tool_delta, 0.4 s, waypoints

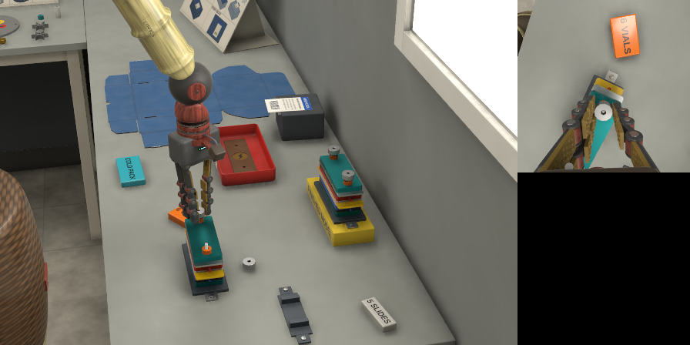R -133 948 1457, 0 100 0, 77 -1 63, 24. Base. Camera 1059, -1 51 86, 100 1 0

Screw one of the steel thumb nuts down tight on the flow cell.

R501500500499500608494 B500500500
